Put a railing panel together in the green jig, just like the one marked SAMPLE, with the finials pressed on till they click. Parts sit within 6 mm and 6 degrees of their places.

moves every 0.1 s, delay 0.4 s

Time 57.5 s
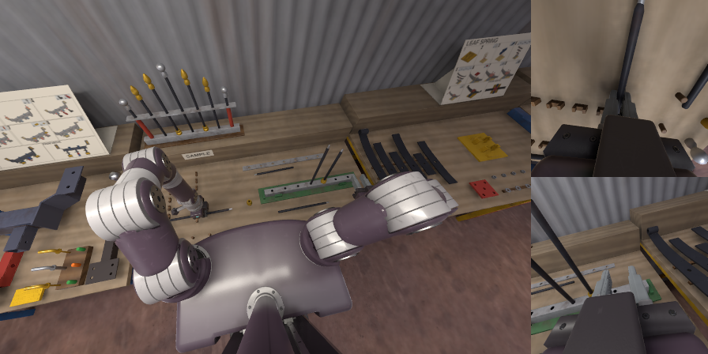C560 R610674350494522597600500507033e599595288 L427717319500600501520501402012e430592310

L557474520526517490500
L560473520523511486500
L561472520518505481500
L563471520514501478500
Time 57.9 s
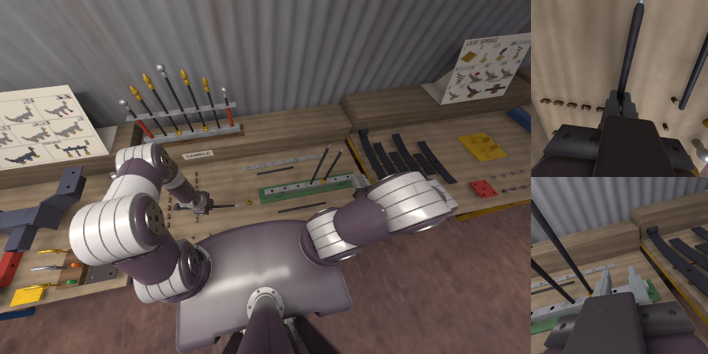C560 R609674350494522597600500507033e598595288 L439704324504597523503523403012e438580304

L564471520511499475500
L564470519508499473500
L564469518505500471500
L564469517503501470500
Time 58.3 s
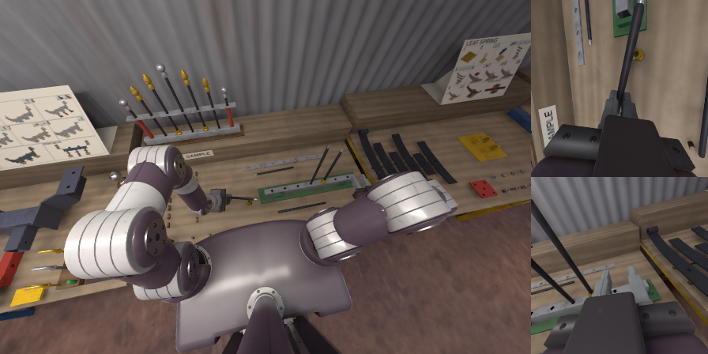C560 R609674350494522597600500507033e598595288 L461694332523585547497549413012e448576300

L563469516501502470500
L562468516498503470500
L562467516496504469500
L562468515494506469500
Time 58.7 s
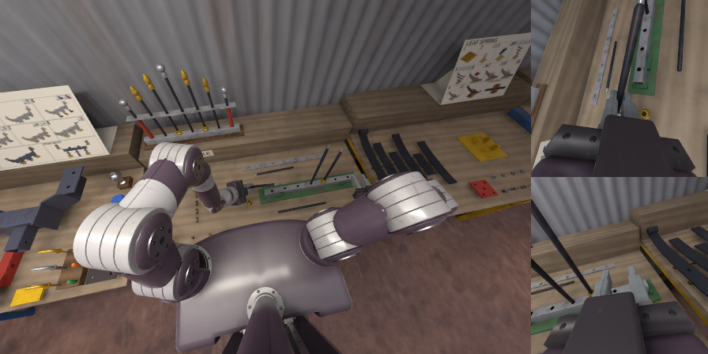C560 R609674350494522597600500507033e598595288 L492681341554562557522554419012e458576302

L561468514492507470500
L559470513491508471500
L554476512490508474500
L546485510490508478500
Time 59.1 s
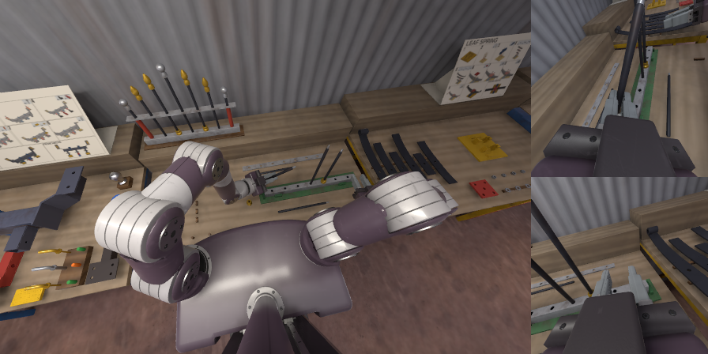C560 R609674350494522597600500507033e598595288 L518669348578536552540537416012e467580304

L529498506494506485500
L513509502497503493500
L503509500499501497500
hold
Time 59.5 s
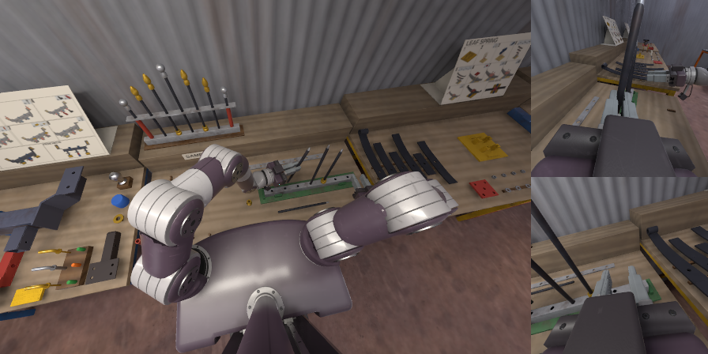C560 R609674350494522597600500507033e598595288 L540659353590511541540511409012e477588308

hold
hold
hold
L499499498
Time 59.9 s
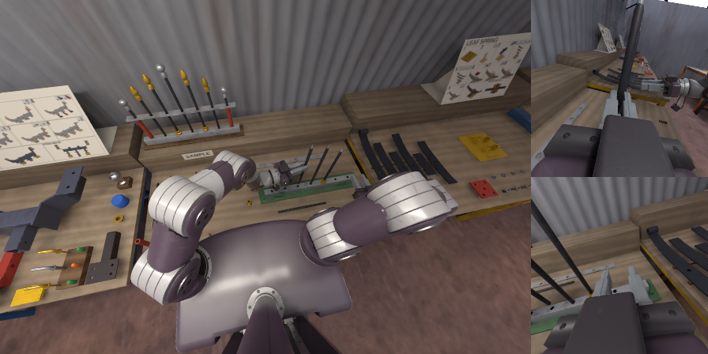C560 R609674350494522597600500507033e598595288 L548661355594500535535500406012e481597311

L498500496
L498501495501500499500
L499501495
L499501496501500499500
L498501496
